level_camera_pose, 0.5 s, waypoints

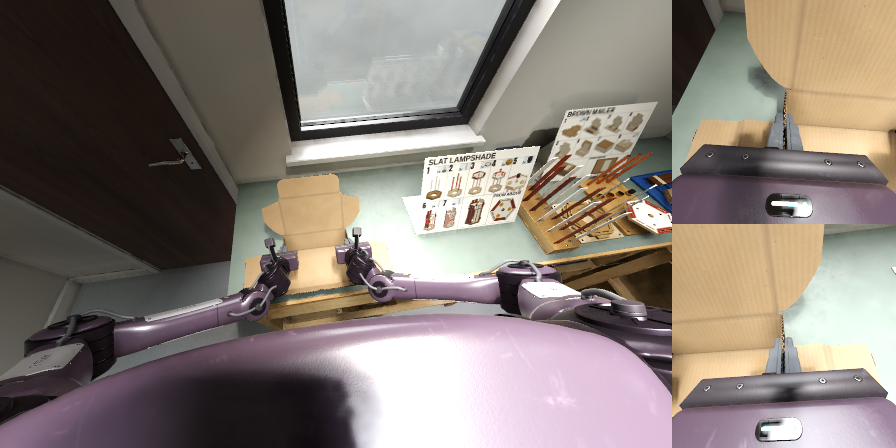R 44 722 371, -12 66 74, 99 1 15, 2. L -184 721 339, -10 65 75, 99 -1 14, 2. Base. Head -8 58. Camera 788, 0 85 53, 100 0 0
R511680343488566574599501515002 L454680335490565575599499514002 B500500500 E500500

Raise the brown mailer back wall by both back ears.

R511682342489568572599500515004 L454682333490568572599500514004
